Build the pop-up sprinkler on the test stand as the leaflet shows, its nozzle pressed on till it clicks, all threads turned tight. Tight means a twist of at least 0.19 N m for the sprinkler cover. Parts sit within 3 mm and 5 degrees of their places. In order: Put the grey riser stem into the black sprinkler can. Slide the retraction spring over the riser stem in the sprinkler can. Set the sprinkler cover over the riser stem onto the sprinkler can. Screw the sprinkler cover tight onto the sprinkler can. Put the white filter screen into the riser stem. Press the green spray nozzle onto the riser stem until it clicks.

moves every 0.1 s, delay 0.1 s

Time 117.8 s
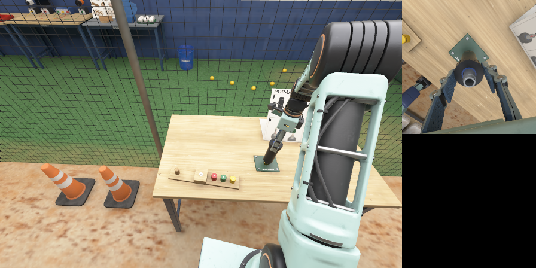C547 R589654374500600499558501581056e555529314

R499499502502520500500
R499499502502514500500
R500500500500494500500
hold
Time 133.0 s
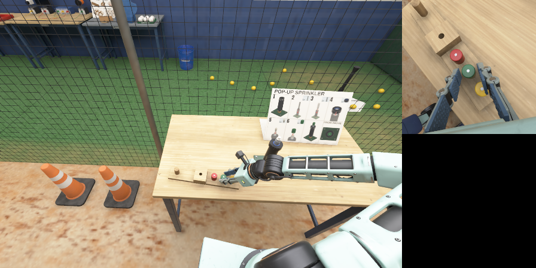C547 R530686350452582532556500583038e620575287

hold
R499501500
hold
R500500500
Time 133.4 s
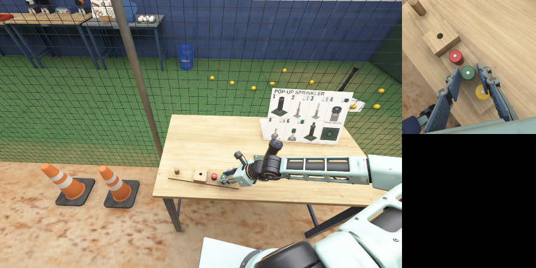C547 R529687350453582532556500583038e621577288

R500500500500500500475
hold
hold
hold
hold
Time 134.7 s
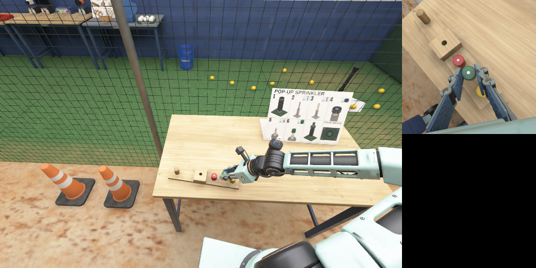C547 R531674351455583534560500580027e618561284

R531464506497515497500e489457474
R535467506497516497500e487460473
R537468507496516497500e489466472
R538469508496516497500e491475474
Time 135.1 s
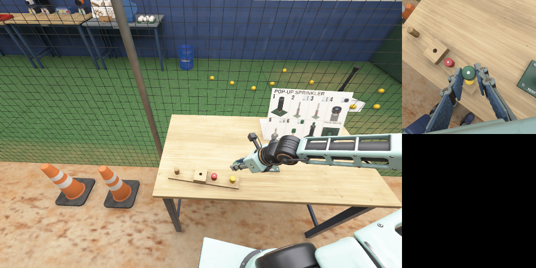C547 R545659353467586538577500564027e613544272

R540470509496516497500e493481475
R539472509496516497500e493485478
R540472509496516497500e493487482
R540473510496516498500
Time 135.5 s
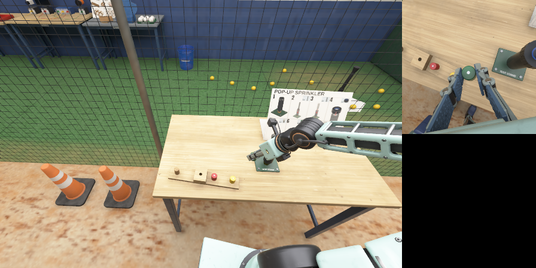C547 R562645357481590539590500544027e610536262

R541474512496516498500
R540476513495516498500
R538480516495515498500
R534485518496513499500
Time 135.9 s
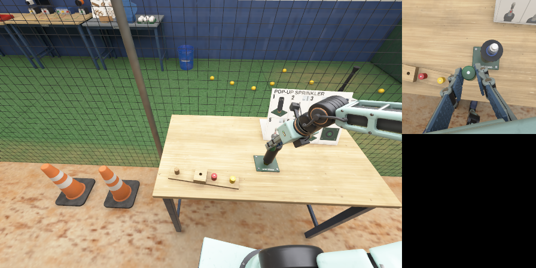C547 R580635362492593535598501521027e607533261

R524494518498511499500
R513502515499508499500
R505503510
R501502504500501499500
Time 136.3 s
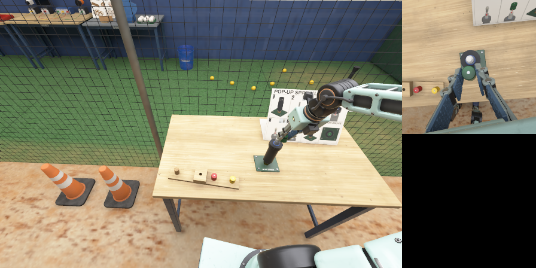C547 R589633368497595532600501507027e607534266

hold
R500500499
R500500500
R500501506
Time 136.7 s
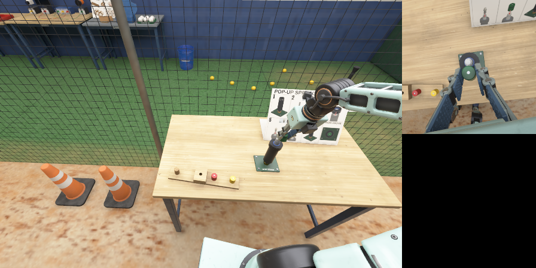C547 R589633369498595533600500506027e606533267

R500503514499500500500
R499504517
R499505516
R499506509
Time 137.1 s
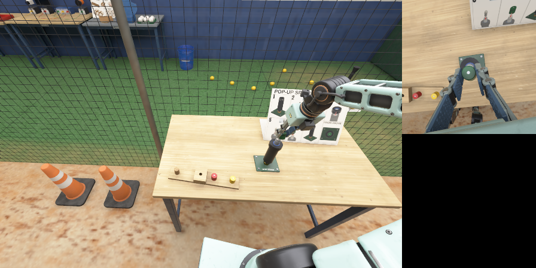C547 R589635374498595531600500506027e607536273

R500508504
R501508502
R500507503
R499506503
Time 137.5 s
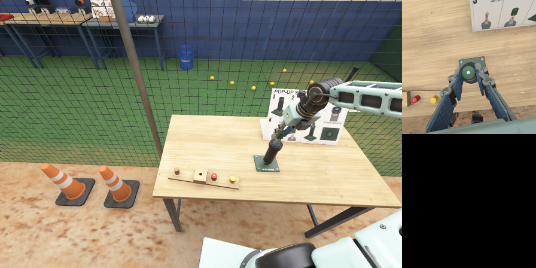C547 R589638376498595532600500506027e607538276

R500506501
hold
hold
R500502501
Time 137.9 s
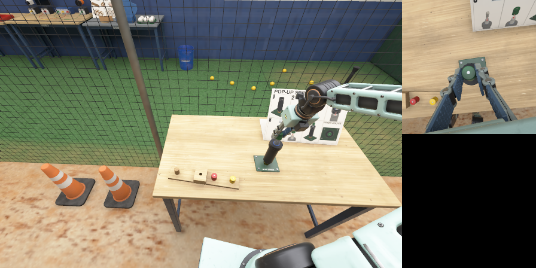C547 R589640377498595531600500506027e607538276

hold
hold
R500502498501500500500
R501502494503500500500
R502503492508500501500
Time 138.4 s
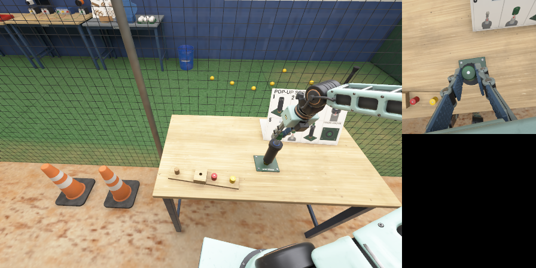C547 R589640376498594533600500506027e607537274

R502502492514500501500
R503503493517501501500e497488473
R503504495517501501500e491486482
R502504497512500501500e489487493
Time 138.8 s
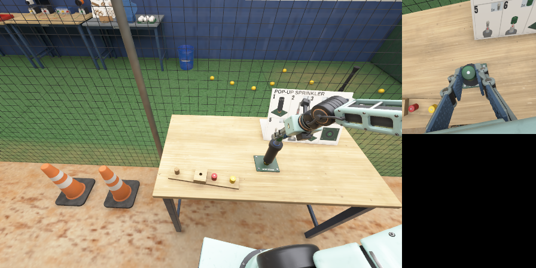C547 R589640374497585553600500505027e606532264

R501504500505500500500
R501504501499500499500
R501505501496500499500e498500507
R501504501496500500500e498500507
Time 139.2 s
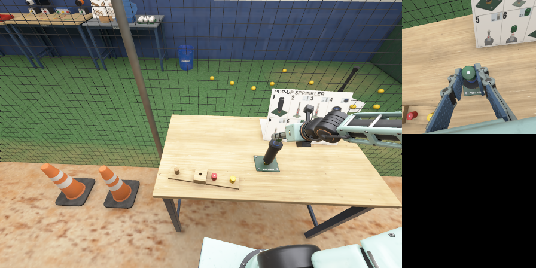C547 R589640374496581559600500506027e604530265

hold
hold
hold
R501508500
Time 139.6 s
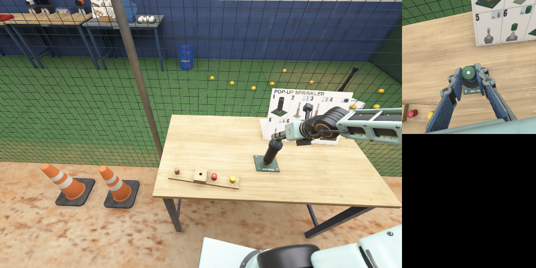C547 R589640374496582557600500506027e603530266

R501511500
R501514500498500500500
R502516500497501500500
R502518500497501500500
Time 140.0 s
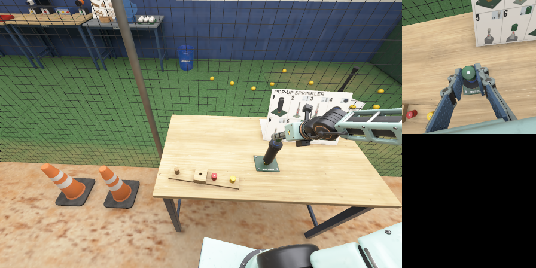C547 R589641375496582558600500506027e603530268

R501516501497500500500
R502517500
R502518500
hold
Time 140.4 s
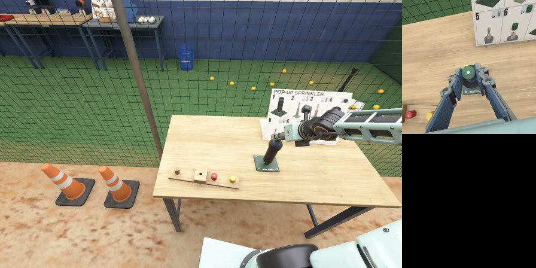C547 R589642375496582558600500507027e603530269

hold
R502512500497501500500
R502507500
R501502500498501500500
R501498500
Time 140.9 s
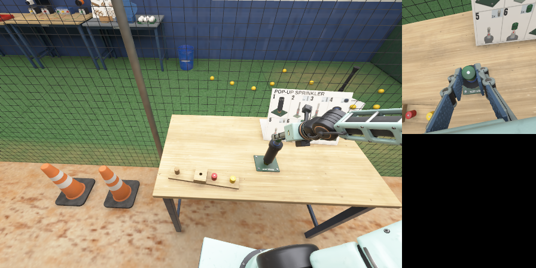C547 R589642374496582557600500506027e602529267

R501496500499500500500
R501495500
R501496500
hold
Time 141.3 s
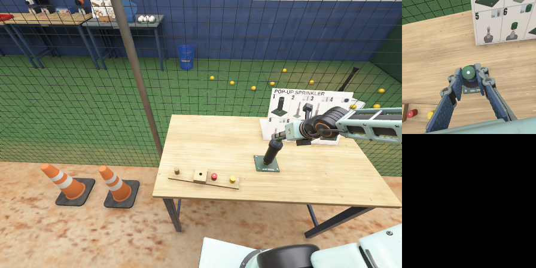C547 R589641374496582556600501506027e603530265

hold
R500501500501500500529
R500503500
hold
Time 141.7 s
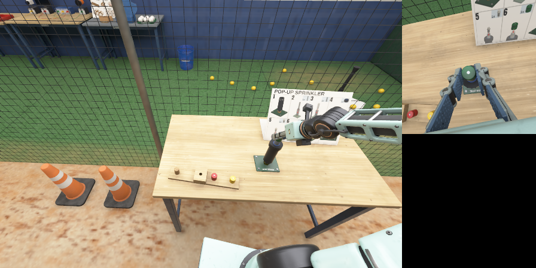C547 R589641374496582557600501506034e603530266

R500500499
R500490496
R500478492
R500466488499500500500
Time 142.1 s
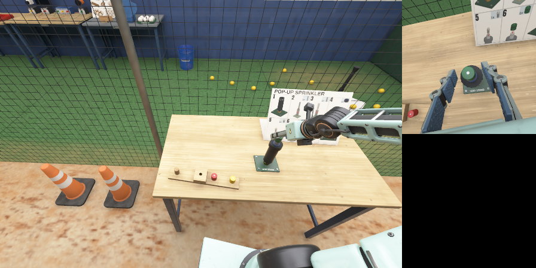C547 R589636372496582557600500506056e602528261

R500457487
R500454488
R500460490
R500469494
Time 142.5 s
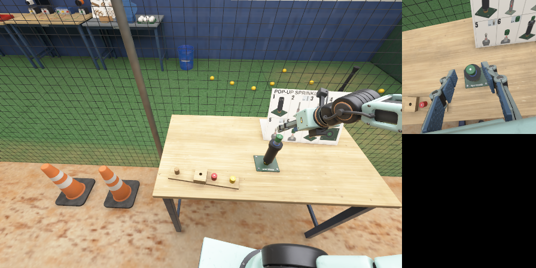C547 R590617367497582557600500505056e602527247

R500479496
R500489499
hold
hold
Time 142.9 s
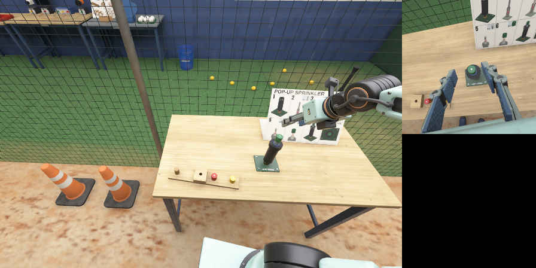C547 R590611366497582557600500506056e602527244

hold
hold
hold
hold
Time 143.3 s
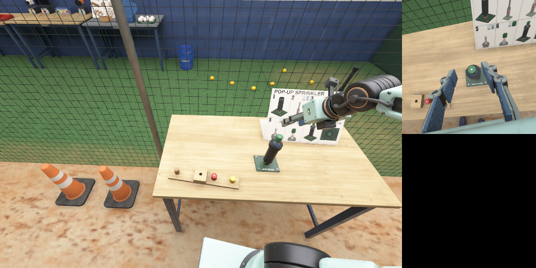C547 R590612366497582557600500506056e602527244

hold
hold
hold
hold
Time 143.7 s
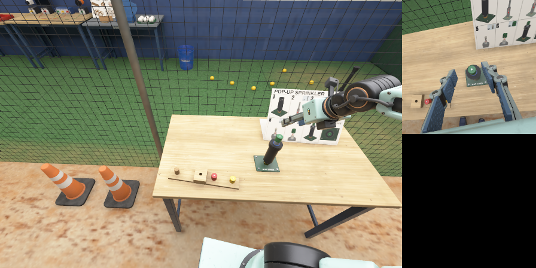C547 R590612366497582557600500506056e602527244

done
